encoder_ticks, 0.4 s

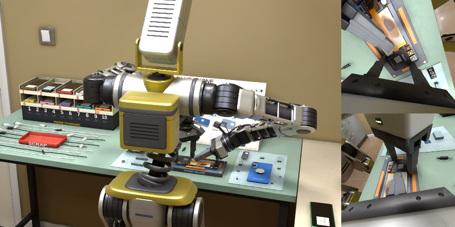R joints 57 61 -97 111 -48 36 -93, 299 -88 39, -15 85 -51, 98 17 1, 0. L joints 86 6 -112 106 -100 70 -33, 307 -33 36, 0 0 -100, -70 71 0, 67. Torso joints 419. Base. Camera -1453 -405 871, 91 22 -34, 24 -97 1
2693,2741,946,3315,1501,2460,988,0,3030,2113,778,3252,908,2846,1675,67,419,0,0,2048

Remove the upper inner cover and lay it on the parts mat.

2697,2732,924,3305,1470,2450,1009,0,3042,2118,789,3261,922,2856,1673,57,418,0,0,2048
